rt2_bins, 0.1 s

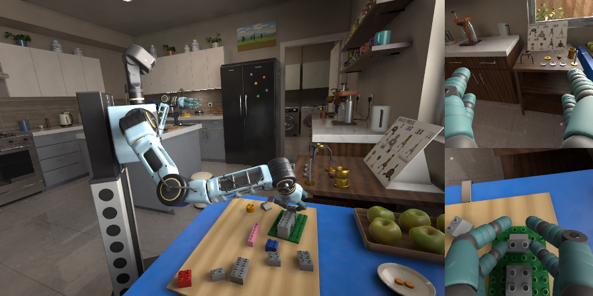R 566 -411 72, 49 48 -73, 70 -71 0, 16, tips 19 -16 131, 19 16 131, -19 21 133, -19 -21 133. L 377 422 424, 91 -38 -19, -40 -90 -14, 112, tips 19 66 131, 19 -66 131, -19 -66 131, -19 66 131. Base. Camera 180 -997 439, 23 95 -23, 97 -25 -6

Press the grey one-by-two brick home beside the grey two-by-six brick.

0 128 128 127 128 128 128 218 128 128 128 128 128 128 128 127 128 128 129 128 128 128 128 128 128 128 0 128 128 128 128 128 128 128 128 128 128 128 128 128 128 128
